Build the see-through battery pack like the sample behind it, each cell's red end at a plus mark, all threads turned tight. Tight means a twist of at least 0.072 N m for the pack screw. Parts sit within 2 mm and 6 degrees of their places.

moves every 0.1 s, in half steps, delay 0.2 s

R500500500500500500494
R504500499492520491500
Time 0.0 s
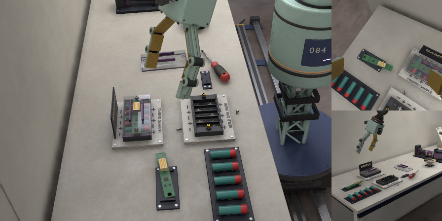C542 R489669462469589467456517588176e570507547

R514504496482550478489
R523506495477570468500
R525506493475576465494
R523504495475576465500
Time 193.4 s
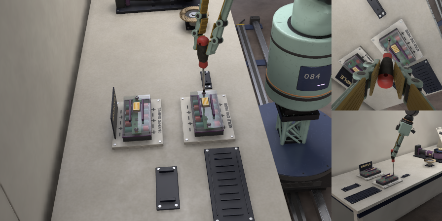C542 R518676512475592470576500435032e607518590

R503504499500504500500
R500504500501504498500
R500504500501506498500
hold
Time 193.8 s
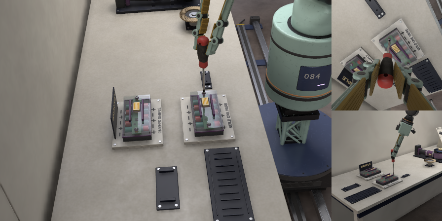C542 R518676512474592471574500433032e607518590

R501504498500504500500
R501504498500506500500
R500504500500506500500
R500504500500504500500
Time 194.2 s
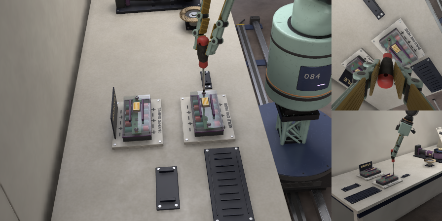C542 R518676512473592472572500431032e607518590

R500504500501504498500
R501504498501506498500
hold
R501504498500504500500
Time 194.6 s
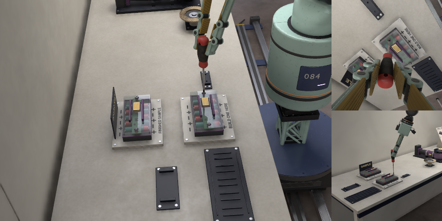C542 R518676512472592473569500428032e607518590

R500504500500506500500
hold
R501504498500504500500
R501504498498506499500
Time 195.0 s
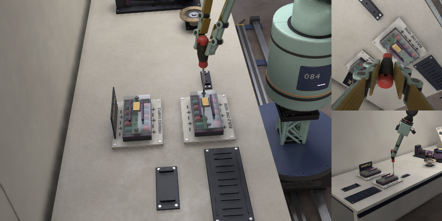C542 R518676512471592474567500426032e608518590

hold
R500502500499504497500
R500502500501506498500
hold
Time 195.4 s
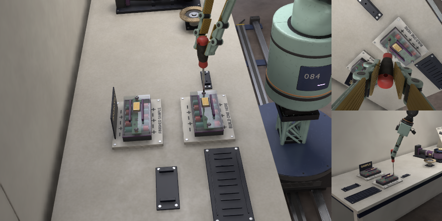C542 R518676512470592474564500423032e608518590

R501502498500506500500
hold
hold
hold
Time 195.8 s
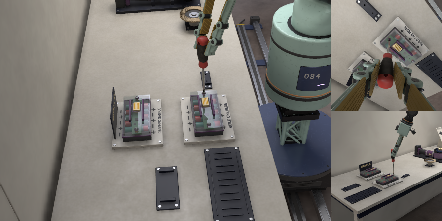C542 R518676512469592476561500421032e608518589

R500502500500504500500
R501502498500506500500
hold
R501502498498504499500
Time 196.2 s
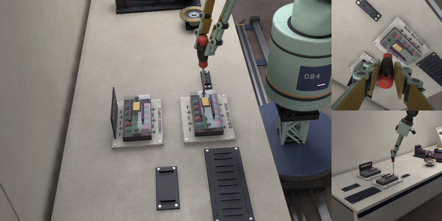C542 R518676512469592477560500420032e608518589

R500504500498506499500
hold
R500500500500498500500
hold
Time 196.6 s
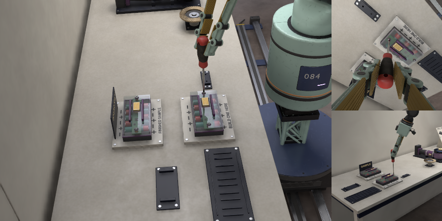C542 R518677512468592477557500418032e608518589

hold
hold
hold
R500502500
R500504500
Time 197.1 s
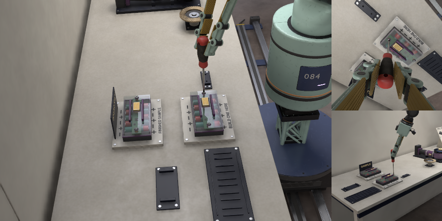C542 R518677512468592477559500419032e608518589

R500504500500504500500
R500504500500506500500
R501504498501508498500
R501504498501508498500
R501504498500508500500
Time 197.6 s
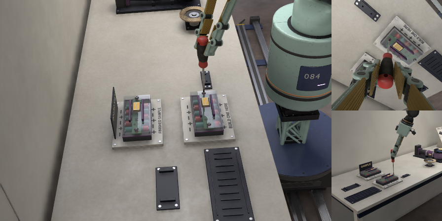C542 R518677512467592478556500417032e608518589

R503504499500506500500
R503504499500506500500
R500504500501508498500
R500504500
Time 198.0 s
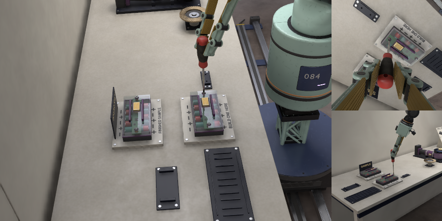C542 R518677511466592480552500415032e608518588

hold
hold
R500504500500504500500
R500504500500508500500
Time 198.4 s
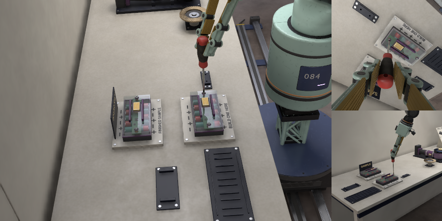C542 R518677511466592481550500413032e608518588

R501504498500510500500
R501504498501510498500
R501504498499510497500
R501504498498510499500
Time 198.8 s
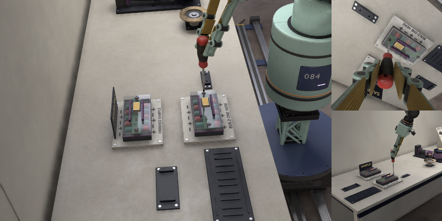C542 R518677511464592482545501411032e608518587

R501504498500510500500
R501504498500510500500
hold
hold
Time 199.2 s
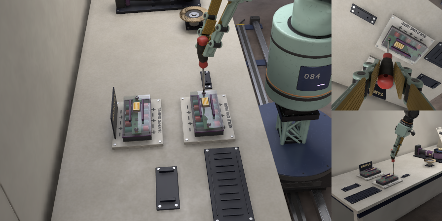C542 R519677511463592485539500408032e608518586

R500502500501502498500
hold
hold
R500504500
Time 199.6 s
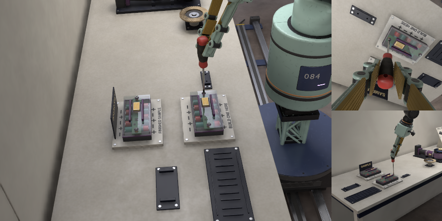C542 R519677511463592485538500407032e608518586

hold
R500504500500504500500
R500504500500508500500
R501504498500510500500
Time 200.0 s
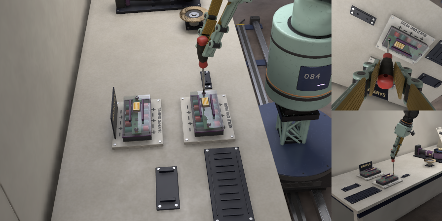C542 R519677511463592485537500407032e608518586

R501504498501510498500
R501504498501510498500
R500504500498512499500
R500504500498512499500
